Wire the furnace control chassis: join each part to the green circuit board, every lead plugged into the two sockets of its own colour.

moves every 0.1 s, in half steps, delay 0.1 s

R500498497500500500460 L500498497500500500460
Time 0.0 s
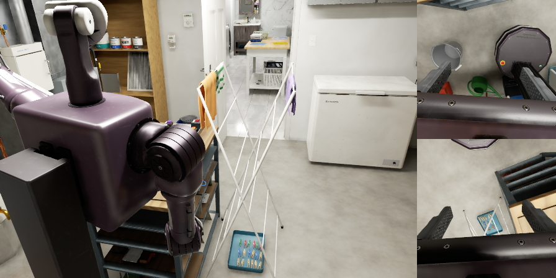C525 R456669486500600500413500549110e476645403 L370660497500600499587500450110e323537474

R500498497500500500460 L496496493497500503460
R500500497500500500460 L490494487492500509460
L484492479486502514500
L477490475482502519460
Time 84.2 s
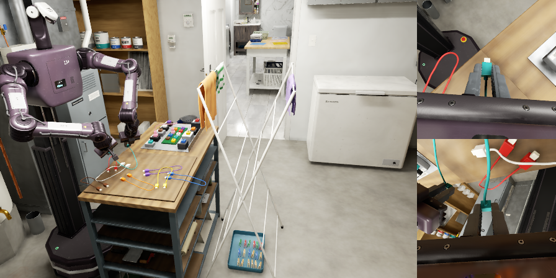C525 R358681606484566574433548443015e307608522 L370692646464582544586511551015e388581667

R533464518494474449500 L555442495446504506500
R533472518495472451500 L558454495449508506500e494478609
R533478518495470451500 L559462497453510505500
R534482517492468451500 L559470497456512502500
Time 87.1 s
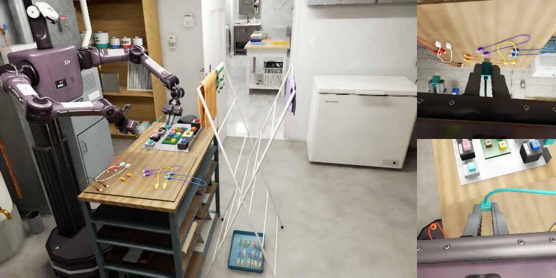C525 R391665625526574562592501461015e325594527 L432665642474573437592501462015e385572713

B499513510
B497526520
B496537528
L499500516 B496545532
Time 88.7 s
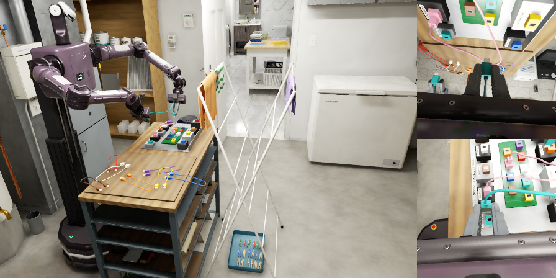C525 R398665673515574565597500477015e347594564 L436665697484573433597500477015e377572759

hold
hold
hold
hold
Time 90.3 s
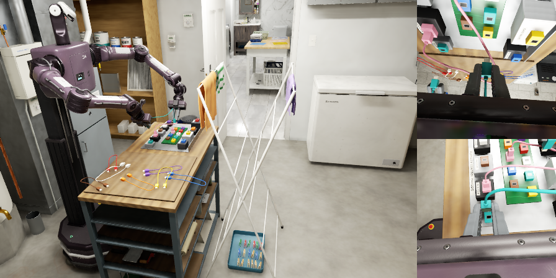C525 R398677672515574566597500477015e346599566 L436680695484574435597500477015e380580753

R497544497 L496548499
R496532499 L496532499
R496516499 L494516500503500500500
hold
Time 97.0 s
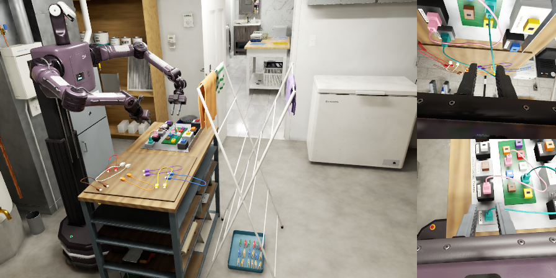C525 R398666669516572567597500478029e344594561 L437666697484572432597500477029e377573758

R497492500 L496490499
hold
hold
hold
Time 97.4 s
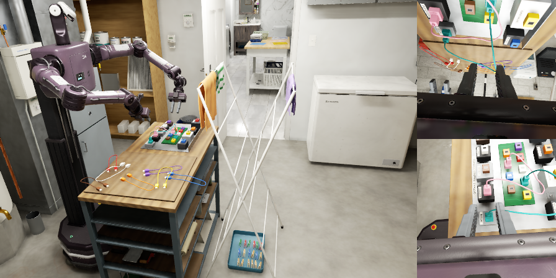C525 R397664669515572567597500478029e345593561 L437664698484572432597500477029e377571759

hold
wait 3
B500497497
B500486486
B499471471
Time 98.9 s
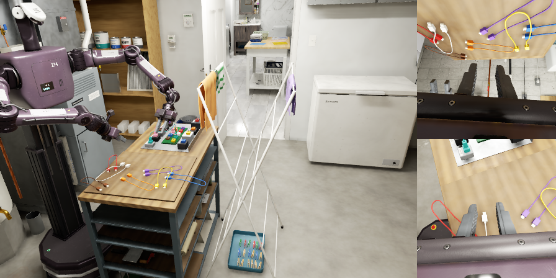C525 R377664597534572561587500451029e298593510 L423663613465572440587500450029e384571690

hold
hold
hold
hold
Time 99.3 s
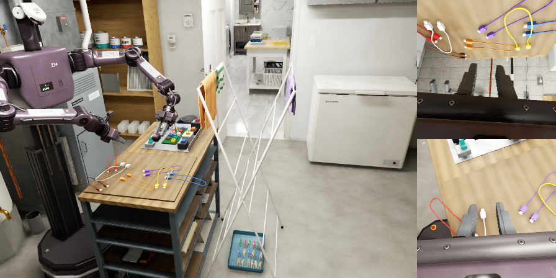C525 R379664599534573560587500450029e297593510 L425664615465571440587501450029e385571689

hold
L493496493
hold
hold
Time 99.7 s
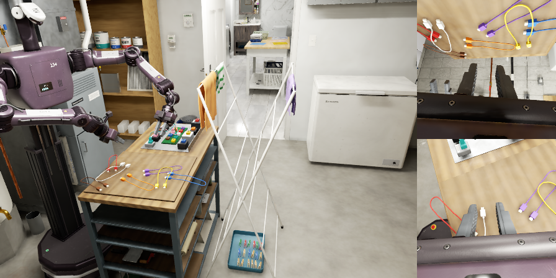C525 R378664597534572560587500450029e297593510 L423664613465572440586500450029e385571689

hold
R499494501507510507500 L492494503499498499500
R499488499514522517500 L483490503499496499500
R496492499520532525500 L476494504497496500500
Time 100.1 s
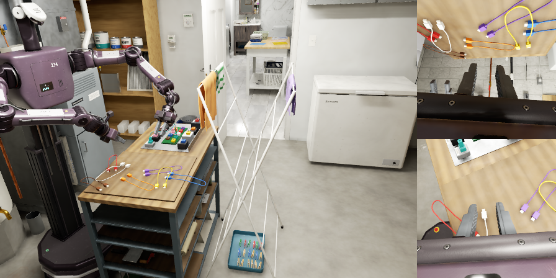C525 R378663598535572561584505446029e297594510 L423663614465571439587500451029e384571690

R497498500524538529500 L473502507497496500500
R499504501526540534500 L475508509499496499500
R501506501526540534500 L475508509499496499500
R501508501524540535500 L475508509497496500500
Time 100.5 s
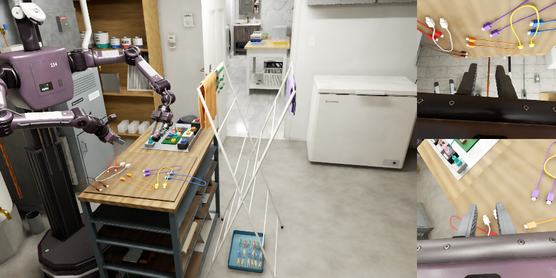C525 R379664598536569563557538427029e294599511 L417665615468571437589499454029e382572698

R499508501524540535500 L475510509497496500500
R496510501524538535500 L473510507
R494512500526538537500 L472510509500498497500
R496510501526538537500 L475512509
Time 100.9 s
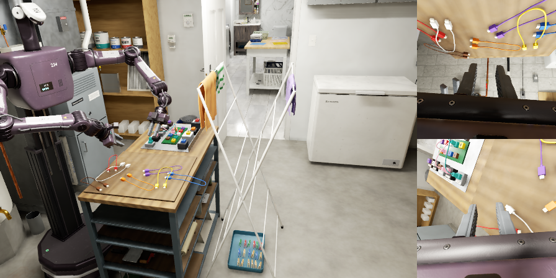C525 R379666598535567565525560424029e292604512 L413667617469570435589498455029e380573701

R497510503523538537500 L475512509500498500500
R497512503523538537500 L475512509500498500500
R496514501523538537500 L475512509
R496514501523538537500 L473512510501500499500
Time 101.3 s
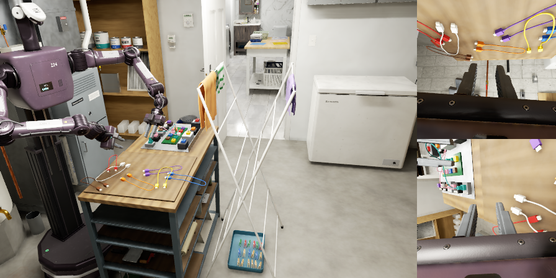C525 R378669599536566566479575437029e290610515 L407670619471570435590497457029e377574706

R496514501523538539500 L472512509
R494514503523538539500 L475514509503500500500
R494516503522536538500 L475514509503500500500
R494518503522536538500 L475514509504500499500
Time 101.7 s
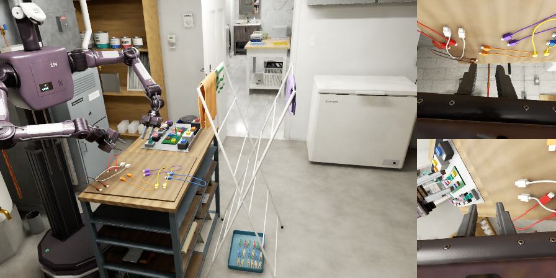C525 R378672599535565567445573458029e288614517 L403673621471571436590498457029e376574708

R494518503520538539500 L472514509
R492520503520538539500 L475514509504502499500
R492520503520538539500 L475514509e497510503
R493522501520536539500 L475516509504502499500e497512503
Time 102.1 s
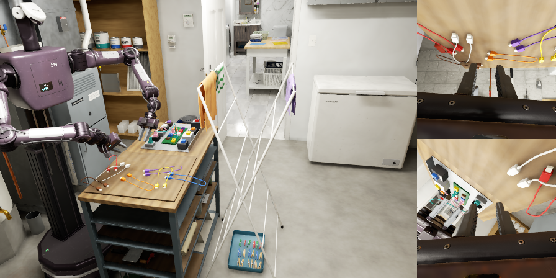C525 R377677600534566567415552492029e286620521 L397677623471573438590498456029e375575710

R493524504520536539500 L472518509504504499500
R493528504519538541500 L473516507504504499500
R490532504517538539500 L475518509506504500500
R490538502516536538500 L476520510507504499500
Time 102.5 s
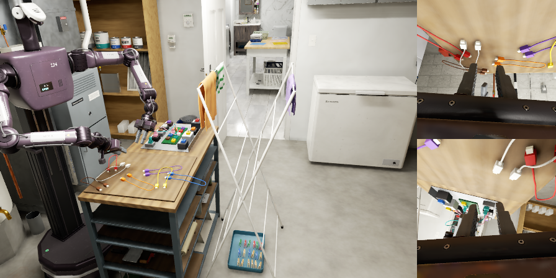C525 R376683601533567567406527520029e285624524 L392681625470575441589499454029e374577710

R492544503516534535500 L476522507507504499500
R492546503512524525500 L482520504506504500500
R493542501506514514500 L489516503
R497524500501508507500 L493508501
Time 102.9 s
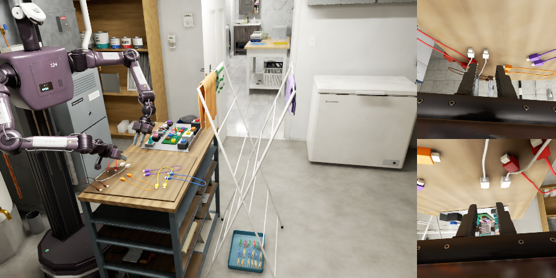C525 R375694602532568566409501542029e284629530 L388686626469578445587501451029e375578709

hold
R497498500
hold
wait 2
R499498499 L500498497
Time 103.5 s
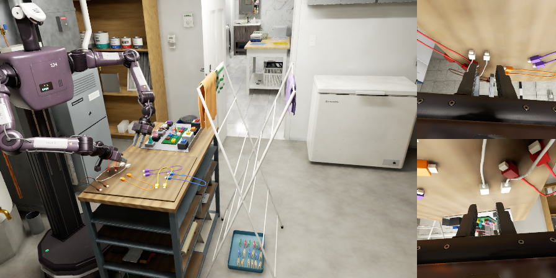C525 R375695602532568566410500544029e284629531 L388687626469578445587501451029e375578709

R500496497 L500496497
hold
hold
hold
R500516506
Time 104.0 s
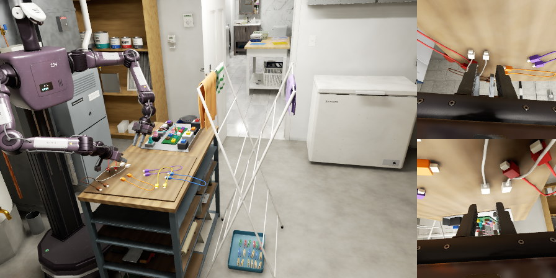C525 R375695601532568566410500544029e284629530 L388686626469578445587501451029e375578709

R503534511500502500500
R504540516500504500500
R506536517
R504528516
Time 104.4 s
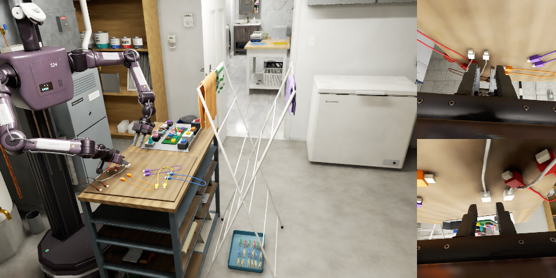C525 R376702604533568565411500545029e287631535 L388686626469578445587501451029e375578709

R504518510
R501508504
hold
R497498500
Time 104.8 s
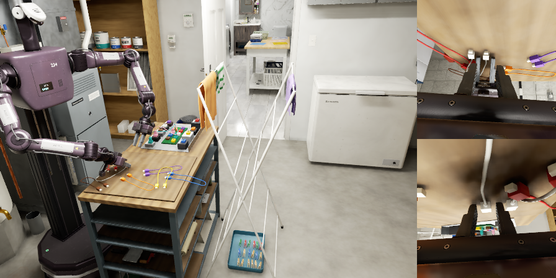C525 R378705606533568565411500545029e288632537 L388686626469578445587501451029e375578709

R496498499500500500471
hold
hold
hold
hold
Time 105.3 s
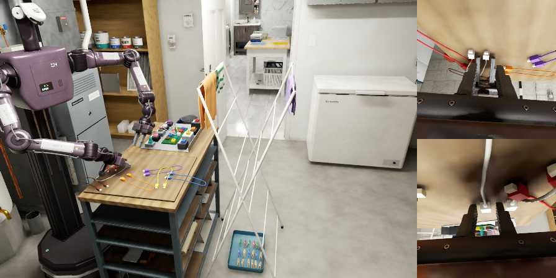C525 R377705606533568565411500545025e288632537 L388686626469578445587501451029e375578709

hold
R497496500
R499480499 L494498497501500499500
R501462493501496499500 L487498490503500494500
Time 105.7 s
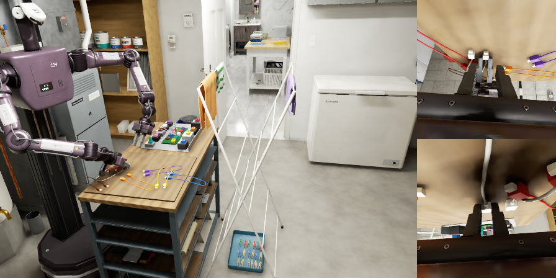C525 R377704606533568565411500545015e288632537 L388686626469578446587501451029e375578709

R505450480500488497500 L466498475508496489500
R508450469499480496500 L447498460517494483500
R512462465500476494500 L436500451522494480500
R511480466501478496500 L434506447525496483500
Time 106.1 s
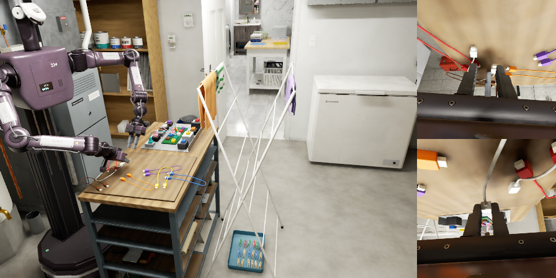C525 R379695602528568568406503535015e290628533 L380686620478585452588497453029e376578708

R510492470501480499500 L439520451528496488500
R508496477500484497500 L449532458527498493500
R504496487500490497500 L466538472518500496500
R499498493 L480536486510500498500
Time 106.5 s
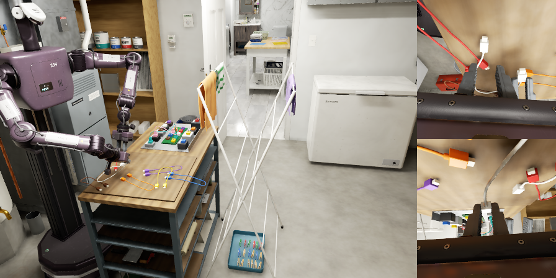C525 R382693596519567572403504522015e299622533 L369692609485594469589499455029e383580693

L490520496
hold
hold
hold
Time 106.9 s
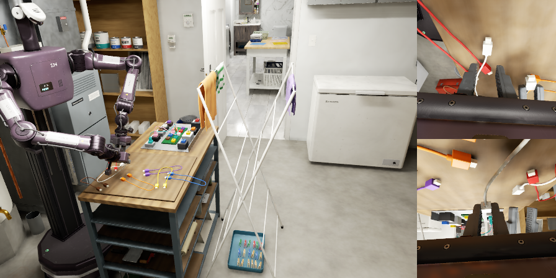C525 R382693595519567572402505521015e300621533 L367696608486595472589500455029e384583686

hold
hold
L500516506
L502532510e500512492
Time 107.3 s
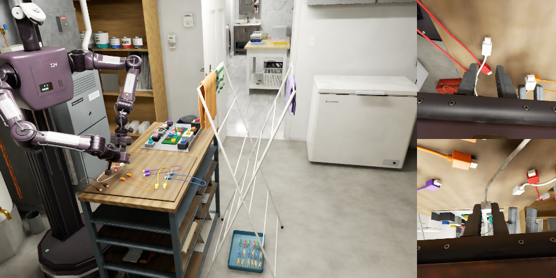C525 R382693595519567572402504522015e300621533 L368697609486595472589500455029e384584686

L499538510
L500536508499502499500
R497498500 L501528507e493528501
L500520506500500500471e493524504
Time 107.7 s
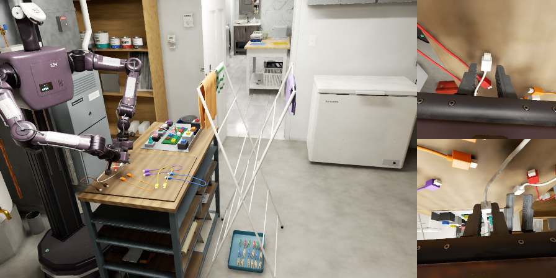C525 R382693595519567572402504522015e300621533 L368704610486595472589500454029e384587685

L500510503e497512500
hold
hold
L497498500
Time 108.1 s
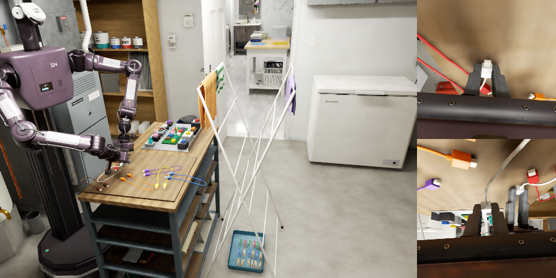C525 R382693595519567572402504522015e300621533 L369706611486595472589500454015e383590686

hold
L499496501
L506482508500504500500
L516468518500508500500
L531470534500514500500
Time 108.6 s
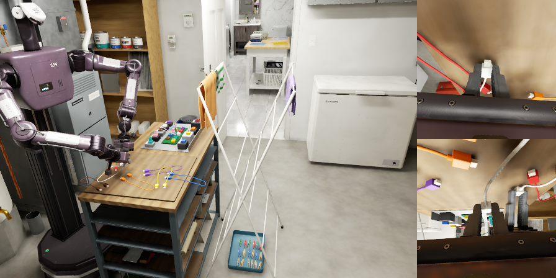C525 R382693595519567572402504522015e300621533 L369705612485595472588500453015e383588687

L546478545501520499500
L551488550501524499500
L553494552500524500500
L551500553501522501500
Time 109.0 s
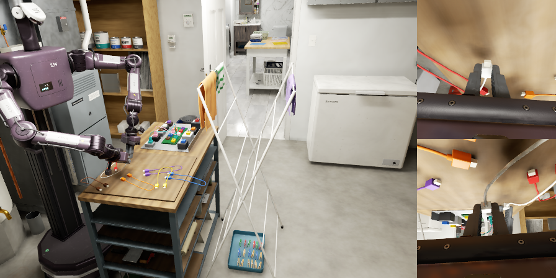C525 R382693595519567572402504522015e300621533 L378700621482595474581499441015e382583693

L550506549500522500500
L544514546500522500500
L539518541500518500500
L524522527501512499500
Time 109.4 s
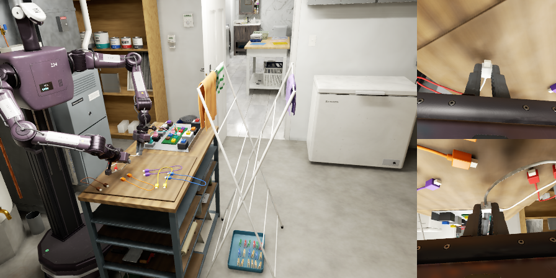C525 R382693595519567572402504522015e300621533 L390702632477595478570500428015e382581695

L513524513501506499510
L503514506
L499504501
hold
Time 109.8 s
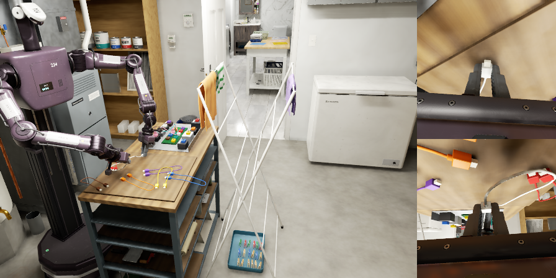C525 R382693595519567572402504522015e300621533 L394707636476595479565500424024e383583693

L496498499500500497500
L496498499510500487500
L499496499521500476500
L499496499529500464500
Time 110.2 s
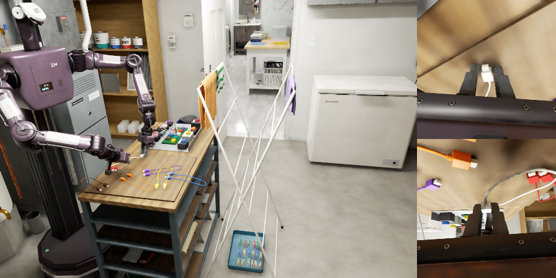C525 R382693595519567572402504522015e300621533 L394707636482597484565500424025e383582691

L497496500535500459500e511506455
L496496499538500456500
L497496500538500456500
L500496500536500454500e499546409
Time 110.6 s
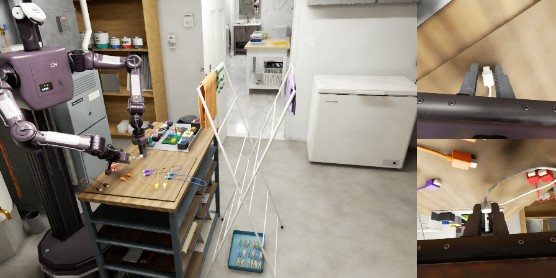C525 R382693595519567572402504522015e300621533 L393706636512599511565500424025e386584678

L499498501536500454500
L496498501538500456500
L496496499536500457500e463556369
L494496497531500463500
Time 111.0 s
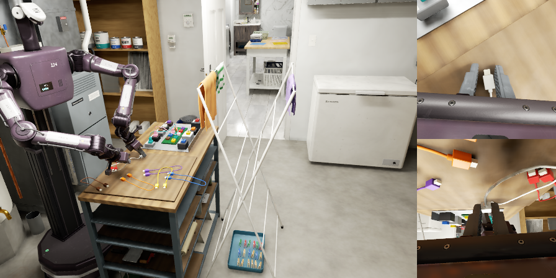C525 R382693595519567572402504522015e300621533 L394706636543583537565500424025e382596654

L496496499522498471500e455528397
L497498503513498484500
L501496501
hold
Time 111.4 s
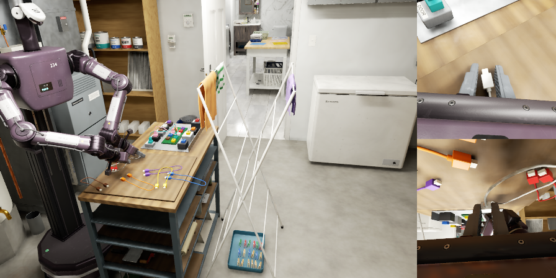C525 R382693595519567572402505522015e300621533 L393705636555568548565500424025e376600641

L499500504500500500500
hold
L496498499500498500500e496496487
L489498492500486500500e486494466
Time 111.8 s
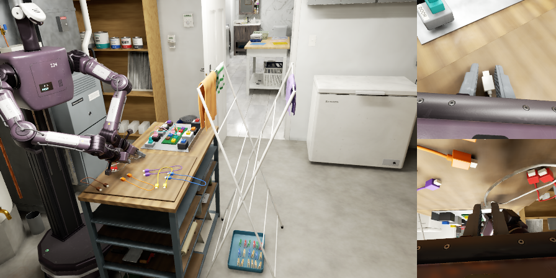C525 R382693595519567572402504522015e300621533 L394706636555568548566500425025e376599640

L483498483500472500500e477496455
L481498482500468500500e476498456
L483498483500472500500e477500463
L490498490500482500500e486502478
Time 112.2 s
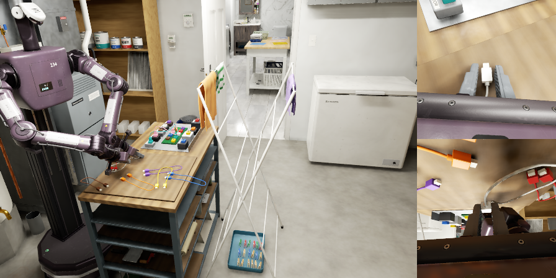C525 R382693595519567572402504522015e300621533 L391706633545568558579500438025e371598631

hold
hold
hold
hold
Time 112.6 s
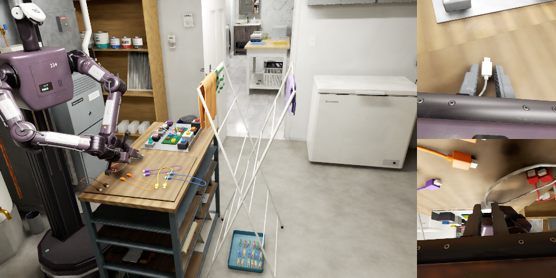C525 R382693595519567572402505522015e300621533 L390706632542568560582500443025e371598630

hold
L497500503
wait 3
L499498501500500500475
hold
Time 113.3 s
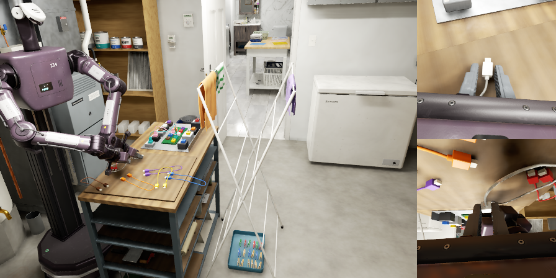C525 R382693595519567572402504522015e300621533 L390706632542568560582500443025e371599630

hold
hold
hold
hold
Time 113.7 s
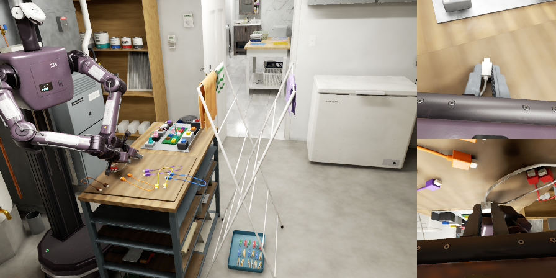C525 R382693595519567572402504522015e300621533 L390706632542568560582500443015e371599630

R497490500 L499488501497500500500
R497476500499498499500 L499472504493500504500
R499462496494494494500 L500450506487500510500
R500448489490490490500 L503430506480498514500
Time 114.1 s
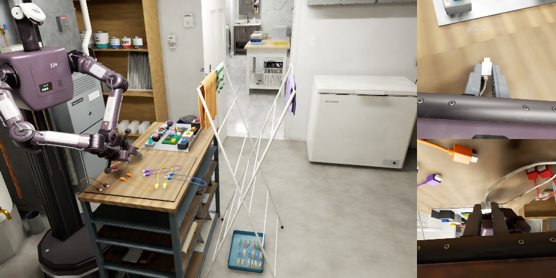C525 R382689595519568571402507520015e299620531 L390700633540573556582500442015e377591635

R501440482483480483500 L504420507473498521500
R504440473477470475500e518452470 L504420507466496526500
R507450470474462469500 L504426504462496527500
R510460467474458469500 L504440501463496526500
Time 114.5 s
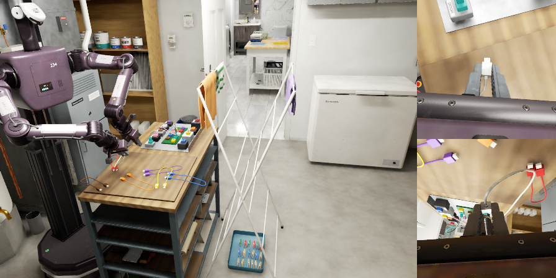C525 R384677589518575564403526497015e301611524 L391683633524590537583500444015e387571660

R508470469477456469500 L503454500469498523500
R510476470478456468500 L501464496471498522500
R508480472480454466500 L498468490470498519500
R508482474481454468500 L497472489472498517500e484506585
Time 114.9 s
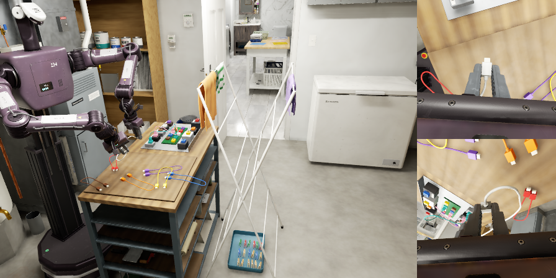C525 R387671583516580557420545460015e305603521 L392674632509599514584500446015e386564684

R510486476483454469500 L497476489473496519500e482516575
R510488479484454468500 L497480489475498517500
R511486480486454466500 L498482484476498516500
R508490480486454466500 L494484483476498516500
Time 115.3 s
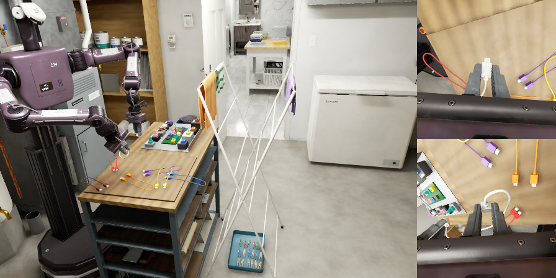C525 R389669579517583554448554434015e307598520 L392670630498600496585500447015e382566696

R511490480486454466500 L494484480476498516500
R513492484486452466500 L491488480478498514500
R511492486486452466500 L490490479478498514500
R513492487488454466500 L491490477478500514500
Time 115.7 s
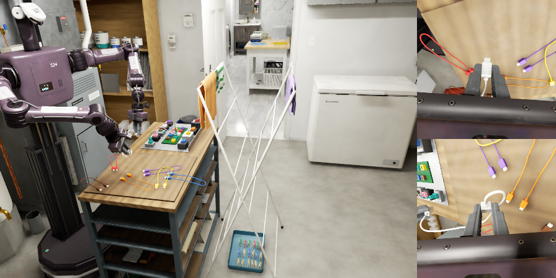C525 R393667574520583551495553415015e308592519 L391667625485596476586500448015e378568705

R510494487490454465500 L491490475478500514500
R511494489488454463500 L488492472479498513500
R513494490488454463500 L487492470479498513500
R513494493488456463500 L487492470480500512500
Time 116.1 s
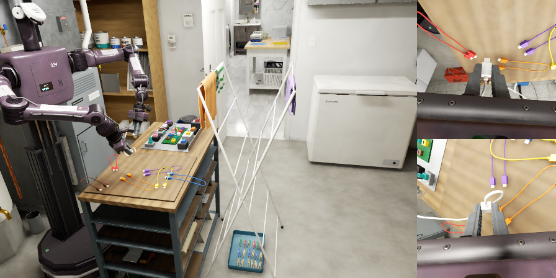C525 R396666572524582552538541417015e309589518 L390666619476589461586500449015e376571708

R511496494490456462500 L488494469480500512500
R513494496490456462500 L487496468480498512500
R513494496490458462500 L486496466480498512500
R511496497491460460500 L486496466482500510500
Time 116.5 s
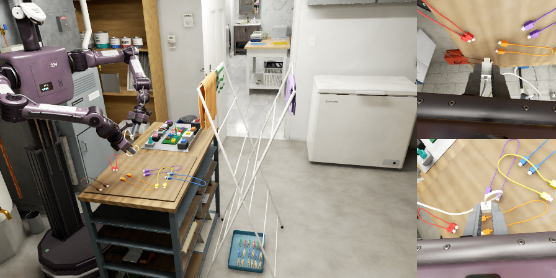C525 R400665571530578555572519434015e308587517 L388665612469580448586500449015e376573708

R510496498493466465500 L487498470486500509500
R507496499494476475500 L488498477489500506500
R503496500497486483500 L490498485
R500496500499494493500 L494498494497500500500
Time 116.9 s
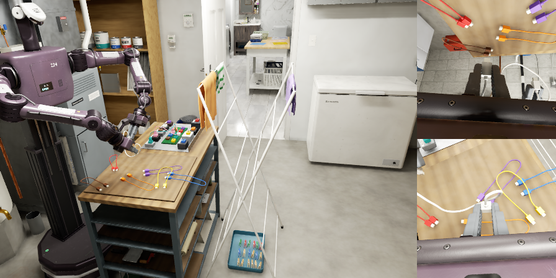C525 R402665571534574558586502448015e308586516 L386665607466573442586500449015e377575707

L496498499
hold
hold
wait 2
R494500500 L496498499
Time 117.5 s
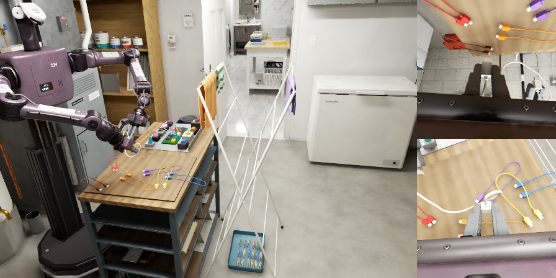C525 R402665571534574558586500450015e308586516 L386665607466573441586500449015e377576707

hold
hold
hold
B500501500
B499507503
